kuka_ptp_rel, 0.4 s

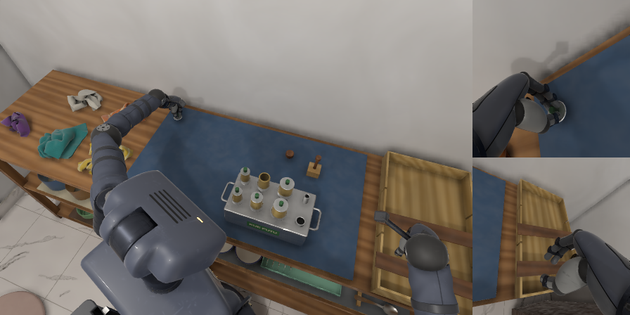R joints 62 73 -42 116 64 -87 45, 511 -369 269, 0 0 -100, 99 -17 0, 25, tips 14 27 124, 24 67 125, 7 66 125, -10 41 66, -22 39 59. L joints 63 65 -75 50 79 -39 15, 591 659 44, 0 0 -100, -89 -45 0, 6, tips 16 -35 124, 24 -55 125, 6 -57 125, -10 -40 63, -21 -39 57. Torso joints 704. Base. Camera 32 -200 1029, 45 39 -81, 65 -76 -1

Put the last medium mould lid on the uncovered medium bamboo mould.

R: PTP_REL {A1 0.02, A2 -0.10, A3 -0.04, A4 -0.07, A5 -0.06, A6 -0.03, A7 -0.02}
R: GRIP(24.6)
L: PTP_REL {A1 3.07, A2 6.84, A3 0.77, A4 17.05, A5 -6.09, A6 -6.26, A7 7.57}
L: GRIP(0.0)
L: SET_index({index_x -0.6, index_y 1.6, index_z 0.1})
L: SET_middle({middle_x 0.2, middle_y 1.3, middle_z 0.0})
L: SET_ring({ring_x 0.1, ring_y 0.1, ring_z -4.0})
L: SET_little({little_x -0.3, little_y -0.1, little_z -2.6})
